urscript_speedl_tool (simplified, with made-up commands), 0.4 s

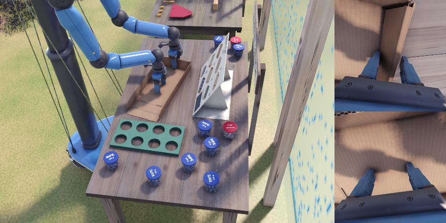R -126 1289 1487, 0 100 0, 37 0 93, 74. L -31 1279 1696, 3 100 8, 40 -8 91, 48. Base. Camera 1304, -5 71 70, 100 7 0

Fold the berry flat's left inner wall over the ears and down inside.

right: speedl(in_tool([0.000, 0.000, 0.000, 0.00, 0.00, 0.00]), a=5)
right: rq_move(50)
left: speedl(in_tool([0.000, -0.001, -0.001, 0.01, 0.00, 0.00]), a=5)
left: rq_move(234)
set_base([0.000, 0.000, 0.000])
